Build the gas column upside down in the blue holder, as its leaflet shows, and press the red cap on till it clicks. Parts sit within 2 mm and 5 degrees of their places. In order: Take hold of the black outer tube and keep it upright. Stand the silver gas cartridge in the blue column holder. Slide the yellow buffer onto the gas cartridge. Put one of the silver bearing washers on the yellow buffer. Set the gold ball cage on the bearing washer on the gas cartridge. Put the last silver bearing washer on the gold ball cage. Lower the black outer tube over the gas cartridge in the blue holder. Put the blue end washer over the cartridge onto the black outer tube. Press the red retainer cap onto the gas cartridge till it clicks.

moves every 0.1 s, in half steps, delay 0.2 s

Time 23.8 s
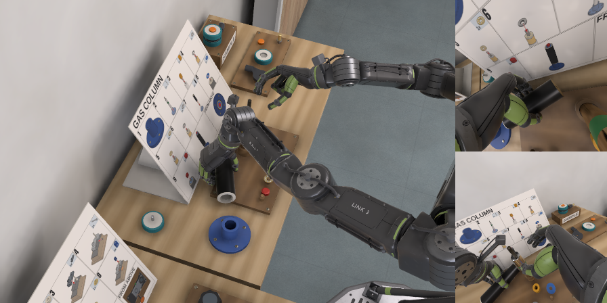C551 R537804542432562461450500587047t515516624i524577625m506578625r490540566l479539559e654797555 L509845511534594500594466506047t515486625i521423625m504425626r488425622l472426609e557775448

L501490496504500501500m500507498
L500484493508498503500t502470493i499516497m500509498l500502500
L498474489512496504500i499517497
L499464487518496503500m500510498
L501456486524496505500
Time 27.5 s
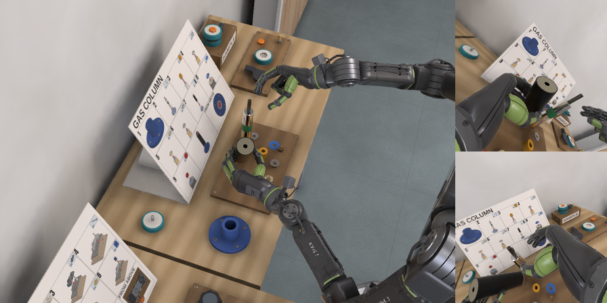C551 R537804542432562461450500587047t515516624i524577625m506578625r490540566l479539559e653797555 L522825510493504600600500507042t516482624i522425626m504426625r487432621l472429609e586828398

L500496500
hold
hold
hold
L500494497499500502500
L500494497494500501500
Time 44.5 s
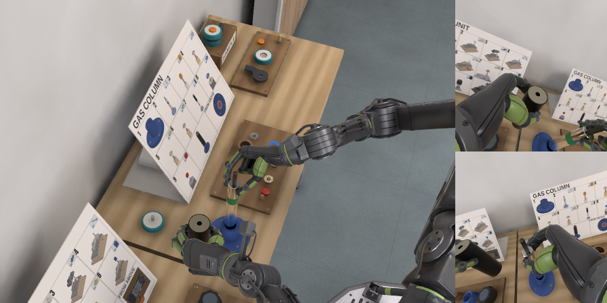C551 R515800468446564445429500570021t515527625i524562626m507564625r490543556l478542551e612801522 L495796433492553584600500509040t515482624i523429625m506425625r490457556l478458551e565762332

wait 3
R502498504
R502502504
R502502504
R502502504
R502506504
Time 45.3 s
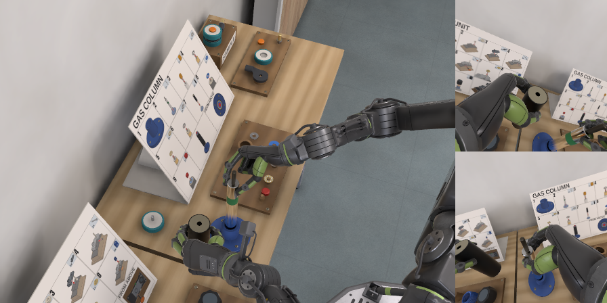C551 R515801468446564445429500570021t517528624i524563626m507564625r490543556l478542551e612801522 L495796433492553584600500509040t515482624i523429625m506425625r490457556l478458551e565762331

R503510502e502500504
R504512501
R503508502
R504504501
hold
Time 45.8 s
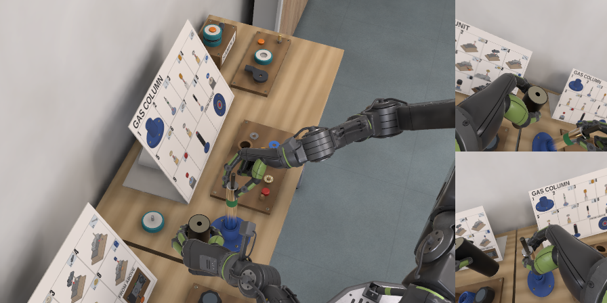C551 R514804469446564445429500570021t517528624i524563626m507564625r490543556l478542551e613802523 L495796433492553584600500509040t515482624i523429625m506425625r490457556l478458551e565762331

Rt502526491
hold
R504496501
R503506500
R504518498
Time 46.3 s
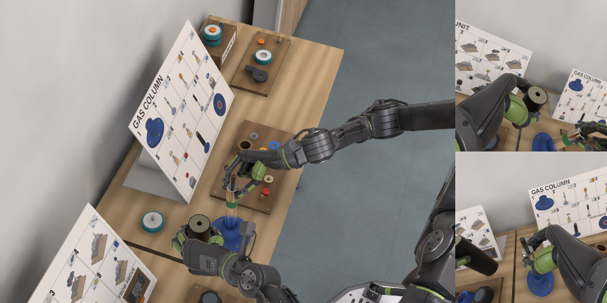C551 R515805469446564445429500570021t516527624i524563626m507564625r490543556l478542551e614802523 L495796433492553584600500509040t515482624i523429625m506425625r490457556l478458551e565762331

R505522496
R504522498 Lt504472493m499515495
R503522500
R504522501
R504514501
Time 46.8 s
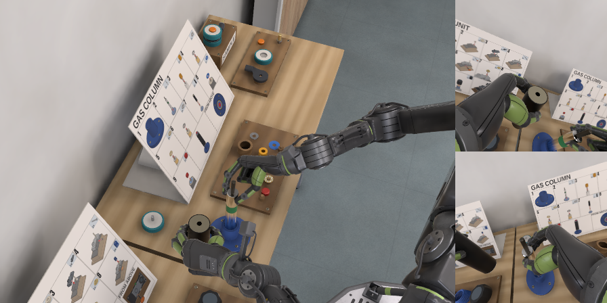C551 R515811468446564445429500570021t516527624i524563626m507564625r490543556l478542551e615805522 L495796433492553584600500509040t515482624i523429625m506425625r490457556l478458551e565762331

hold
hold
hold
Rt501514497i499493498m499493498
Rt499500500i500499500m500499500
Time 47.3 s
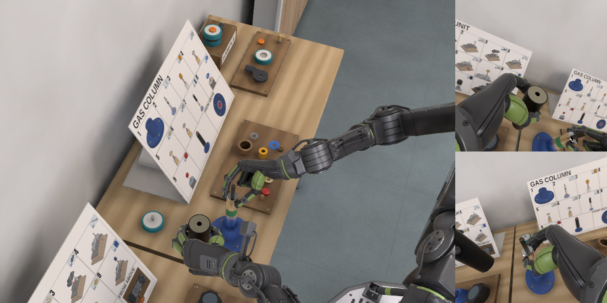C551 R515814468446564445429500570021t516527624i524563626m507564625r490543556l478542551e617806521 L495796433492553584600500509040t515482624i523428625m505426625r490457556l478458551e565762332

Rt500498500i500502500m500502500
Rt500497500i500505500m500505500
Rt500491499i500512499m500511499r500499502l500499501
Rt499484499i499518499m500516499r500497503l500498505
Rt499489500i499513500m500512500r500498506l500499504
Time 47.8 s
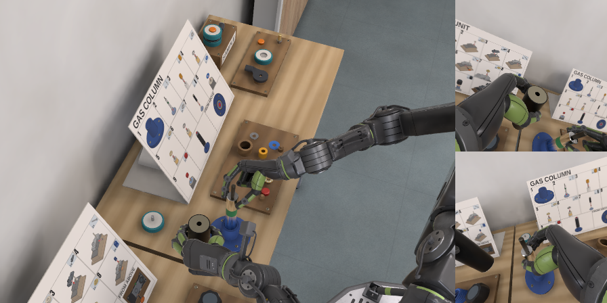C551 R515814468446564445429500570026t516524625i525565626m507566625r490543556l478542551e617806521 L495796433492553584600500509040t515482624i523428625m505426625r490457556l478458551e565762332

Rt499495500r500499504l501498504
Rt500501500r500500503l501499504
Rr500501504l501499504
Rt500501500l500501503
Rr500500502l500500502
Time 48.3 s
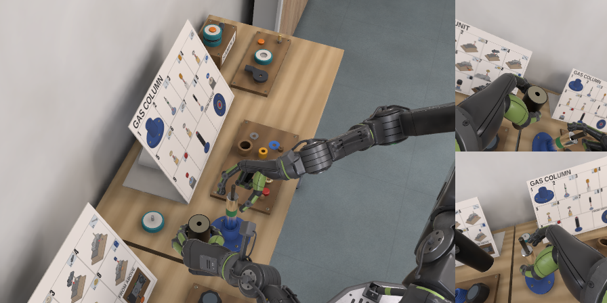C551 R515814468446564445429500570053t515513624i524581626m507581625r490541562l479539557e617806521 L495796433492553584600500509040t515482624i523428625m505426625r490457556l478458551e565762332

R505494504r500500502
R511488508r500499501 Lt502472493i500513497
R520478517r500499501
R527468527e509488531
R532464531
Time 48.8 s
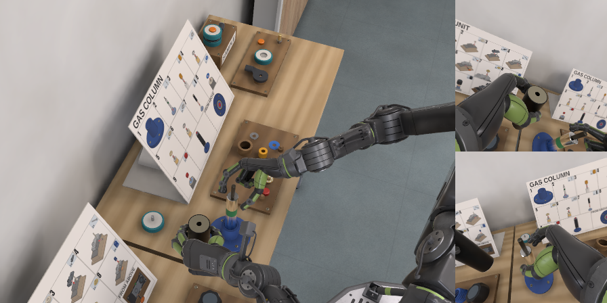C551 R516813469446564445429500570053t515513624i524581626m507581625r490541565l479539559e617806522 L495796433492553584600500509040t515482624i524429625m505426625r490457556l478458551e565762332

R530468527
R520476520
R513484512
R508490506
hold
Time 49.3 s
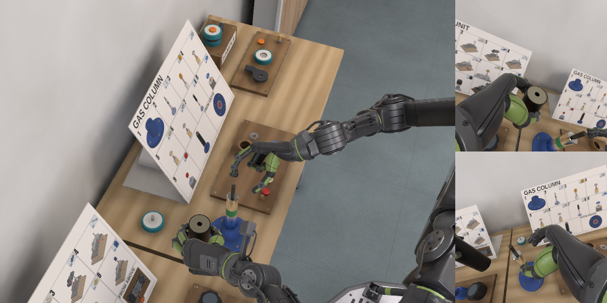C551 R522805476446564445429500570053t515513624i524581626m507581625r490540566l479539559e620804529 L495796433492553584600500509040t514482624i525429625m505425625r490457556l478458551e565762332

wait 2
Rt500499500i500501500m499499500
Rt500494501i498507501m499488495
Rt500485501i495516501m498471479
Rt500479499i494520499m500465460
Rt500481498i494517497m501476457
